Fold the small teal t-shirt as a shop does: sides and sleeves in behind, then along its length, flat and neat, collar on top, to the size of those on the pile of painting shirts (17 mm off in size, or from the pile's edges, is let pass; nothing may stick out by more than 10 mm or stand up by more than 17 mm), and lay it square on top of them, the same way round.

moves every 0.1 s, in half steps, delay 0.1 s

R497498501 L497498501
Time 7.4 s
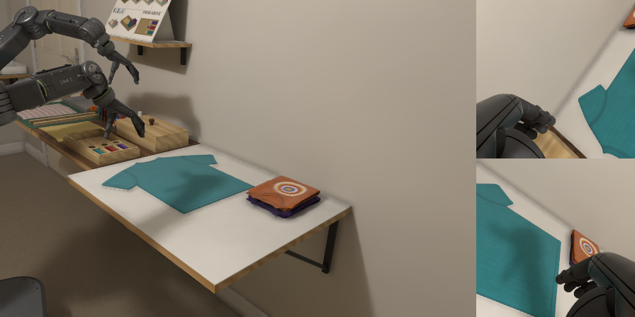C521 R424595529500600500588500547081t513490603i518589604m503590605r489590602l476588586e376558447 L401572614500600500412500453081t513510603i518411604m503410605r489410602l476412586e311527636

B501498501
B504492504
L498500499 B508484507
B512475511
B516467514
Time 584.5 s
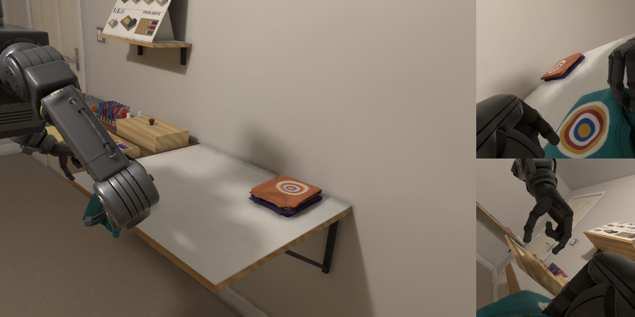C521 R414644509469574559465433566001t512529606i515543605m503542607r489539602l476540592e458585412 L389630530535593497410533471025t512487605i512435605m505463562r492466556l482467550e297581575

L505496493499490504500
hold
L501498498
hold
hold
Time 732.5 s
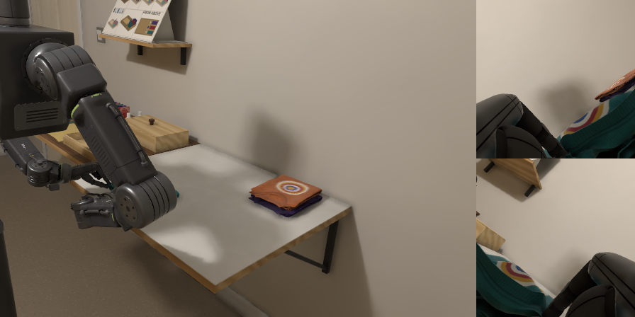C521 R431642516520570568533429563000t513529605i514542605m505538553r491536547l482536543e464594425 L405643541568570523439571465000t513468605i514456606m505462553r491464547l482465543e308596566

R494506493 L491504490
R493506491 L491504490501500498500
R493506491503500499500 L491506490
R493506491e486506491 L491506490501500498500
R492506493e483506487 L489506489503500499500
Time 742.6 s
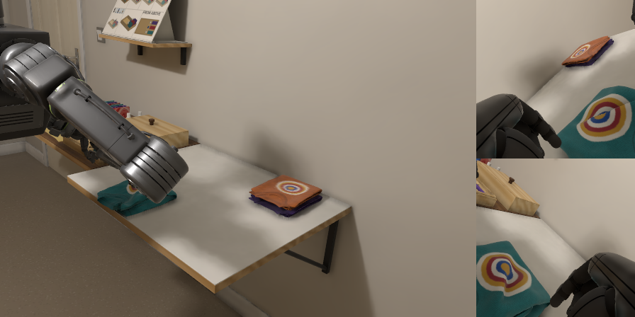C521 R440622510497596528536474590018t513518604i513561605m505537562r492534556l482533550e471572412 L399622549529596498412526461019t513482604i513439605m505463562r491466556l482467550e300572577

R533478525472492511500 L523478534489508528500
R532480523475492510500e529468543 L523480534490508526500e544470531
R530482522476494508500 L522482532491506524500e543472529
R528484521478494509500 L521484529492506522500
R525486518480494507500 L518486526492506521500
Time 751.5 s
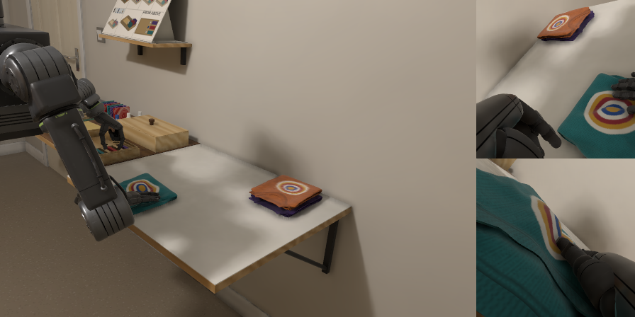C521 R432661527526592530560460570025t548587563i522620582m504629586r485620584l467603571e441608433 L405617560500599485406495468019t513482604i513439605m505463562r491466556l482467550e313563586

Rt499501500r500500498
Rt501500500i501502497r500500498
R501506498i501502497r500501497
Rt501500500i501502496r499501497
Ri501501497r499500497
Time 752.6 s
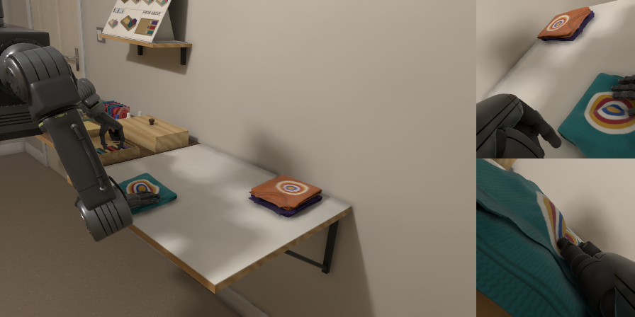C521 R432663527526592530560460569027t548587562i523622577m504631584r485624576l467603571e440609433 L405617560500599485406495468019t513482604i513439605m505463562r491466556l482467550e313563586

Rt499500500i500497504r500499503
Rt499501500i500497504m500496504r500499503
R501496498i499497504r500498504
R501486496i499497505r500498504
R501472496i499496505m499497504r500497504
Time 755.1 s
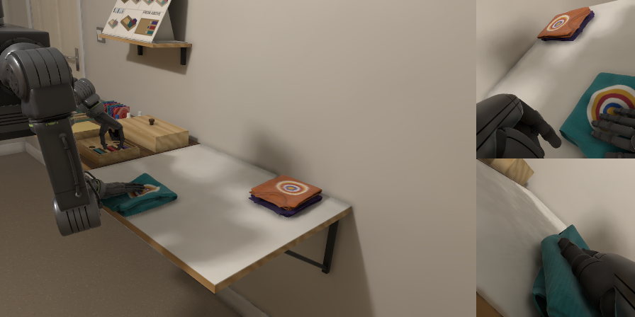C521 R416662543526592530560461570025t547587562i522621581m503629585r485622582l467603571e420615445 L405617560500599485406495468019t513482604i513439605m505463562r491466556l482467550e313563586

Ri501501498r501499500
R501498498m501498502
R501486498i501501497r500499500
R501474498i501501497r500499499
R501460498i501501496m500498502r500499499
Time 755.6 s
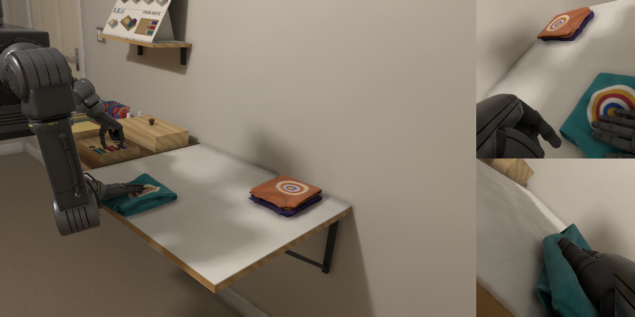C521 R416662543526592530560460569025t547588562i523621581m504629585r485621583l467603571e420615445 L405617560500599485406495468019t513482604i513439605m505463562r491466556l482467550e313563586

R501452498i500501497r500499498e511498498
R499452497i500500499m499500500r500501497
R506456502i499499502m500501499r500501499
R514466514i499498503r500500501
R527474530i500499502r500499502
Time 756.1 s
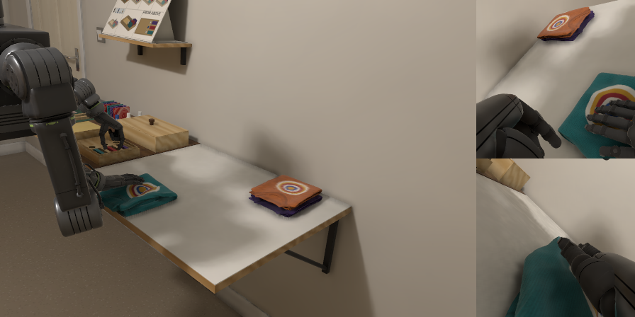C521 R416654543526592530560461570025t547587562i523621580m503628586r485621581l467603571e422615444 L405617560500599485406495468019t513482604i513439605m505463562r491466556l482467550e313563586

R538484542497500501500r500500501
R542492548r500501500
R540502547r500501499e524490545
R535510539e525490541
R521518523e521492529
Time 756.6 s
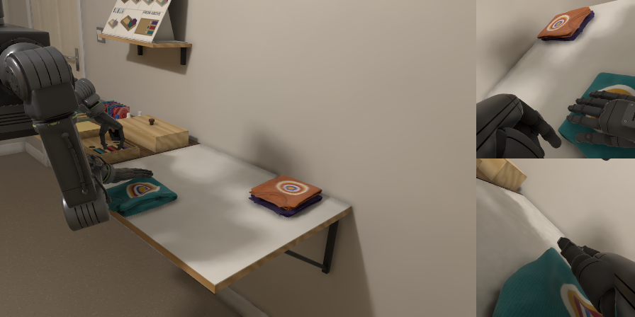C521 R423651551525593528560462570025t547587562i523620581m504629586r485621582l467603571e424614450 L405617560500599485406495468019t513482604i513439605m505463562r491466556l482467550e313563586

R511524511
R504530501
R501534498
R499536497
R501536498
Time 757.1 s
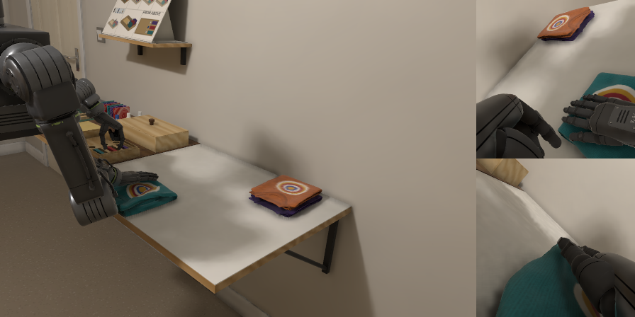C521 R425656554525593528560462570025t547587562i523620582m504629586r485622582l467603571e426613454 L405617560500599485406495468019t513482604i513439605m505463562r491466556l482467550e313563586

R501532498
R501526498499500502500
hold
hold
Ri499500500
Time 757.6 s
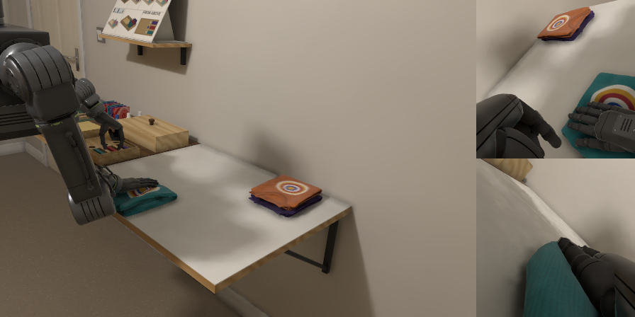C521 R425662554525593528561462570025t547587562i523621581m504629585r485622581l467603571e425613455 L405617560500599485406495468019t513482604i513439605m505463562r491466556l482467550e313563586

R500494496r500499502
R500478496m500499502
R500458494497500503500i500499501
R501442492497498503500r499499500
R504432489496496505500m500500499r499501498
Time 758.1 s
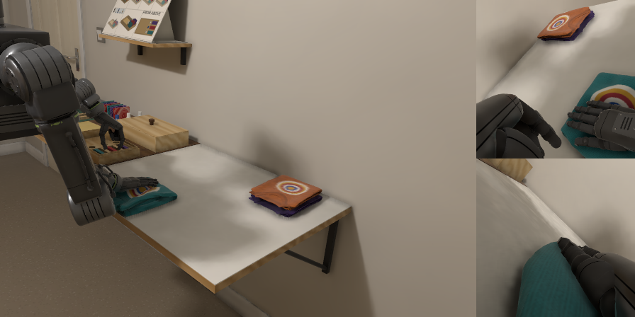C521 R425660554524593528561463570025t547587562i522621581m504629585r486622582l467603571e425613454 L405617560500599485406495468019t513482604i513439605m505463562r491466556l482467550e313563586

R509426482494494504500m500501498r500500499
R516426474494494504500
R525430462492490503500m500501498
R534434451490488505500
R542438441489484507500
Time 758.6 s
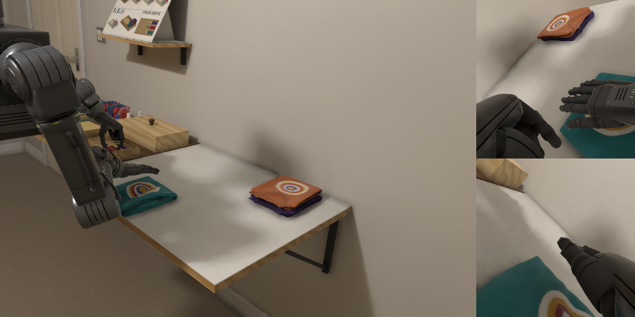C521 R427646550521595525559467574024t547587562i522620582m504627588r485621582l467603571e430613450 L405617560500599485406495468019t513482604i513439605m505463562r491466556l482467550e313563586

R550442431486482508500
R555446427486480508500
R557450423486478510500
R556450425484478513500
R553448428484478515500e595434442
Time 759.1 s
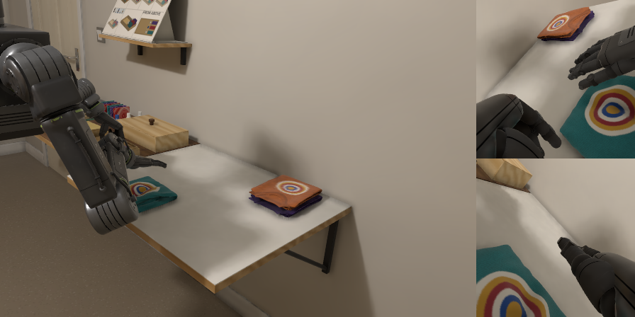C521 R436636537513597519551477583023t547587562i522620582m504627589r485621582l467603571e443608438 L405617560500599485406495468019t513482604i513439605m505463562r491466556l482467550e313563586

R548448435483478517500e594426450
R542448439484478520500e587422456
R538448446483480522500
R533450453485482522500
R528450459486484520500
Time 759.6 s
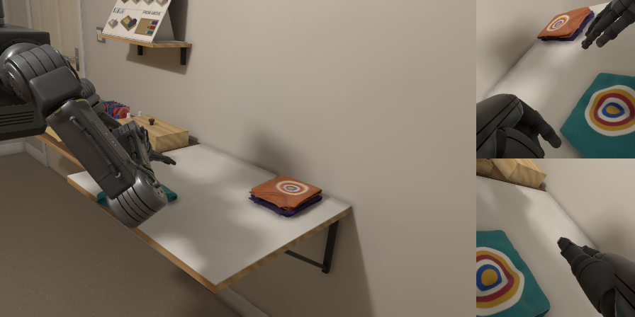C521 R445626525500600510540491591023t547587562i522620582m504627589r485621582l467603571e460595428 L406617560500599485406495468019t513482604i513439605m505463562r491466556l482467550e313563586

R526454465487484518500
R522458470489486517500
R515466476491490514500
R510478485494494511500
hold
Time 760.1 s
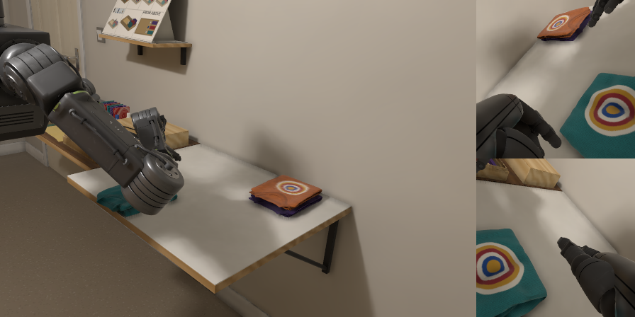C521 R449618518488599501530503595023t547587562i522620582m504627589r485621582l467603571e468584423 L406617560500599485406495468019t513482604i513439605m505463562r491466556l482467550e313563586

R501496496
hold
hold
R496508500504504495500 L500504500500496500500t500503500i500497500
R492518503505508491500 L501508503500494500500t500506500i500495500
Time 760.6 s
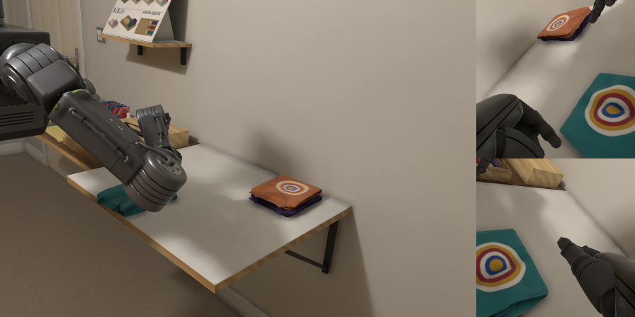C521 R450616517485599499529505595023t547587562i522620582m504627589r485621582l467603571e469582422 L405617560500599485406495467019t513483604i513439605m505463562r491466556l482467550e313563586

R487528506509512486500 L500514504499492497500
R484536509512514485500 L500518504499490497500t500503500
R481542510515518482500 L502522507499488497500
R481548512516520480500 L502524507499488497500
R478552513517520478500 L503524508499486497500
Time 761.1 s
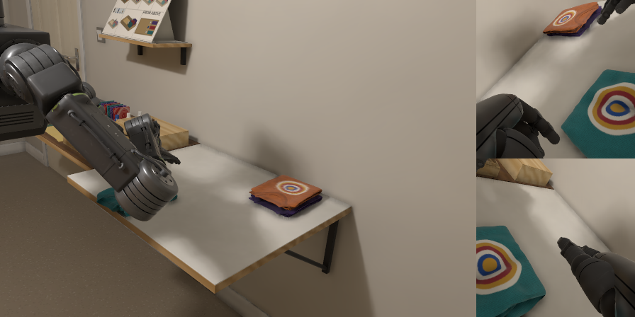C521 R448623519494600507538496593023t547587562i522620582m504627589r485621582l467603571e465588422 L406620561502599484408496462027t513488604i513434605m505463562r491466556l482467550e313565585

R475554514517522478500 L504526506497486497500
R474558514519522479500 L503528508497484497500
R472560513518522481500 L503530508497484497500
R470564510518522481500e432548500 L503532508498482495500
R469564508517520483500 L503532508500482496500
